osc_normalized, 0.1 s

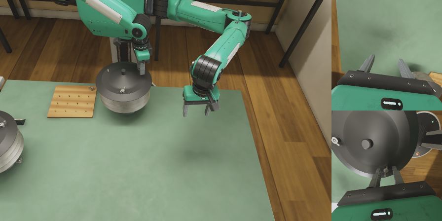R 418 197 200, -1 1 -100, -92 -39 0, 34. L 653 438 243, 0 1 -100, 22 -98 -1, 70. Camera 1215 335 945, -62 -1 -79, -11 99 8

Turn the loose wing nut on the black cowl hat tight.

[0.003, -0.002, 0.000, -0.002, -0.001, 0.051, 0.24, 0.001, -0.001, 0.000, 0.000, 0.000, 0.000, -0.28]
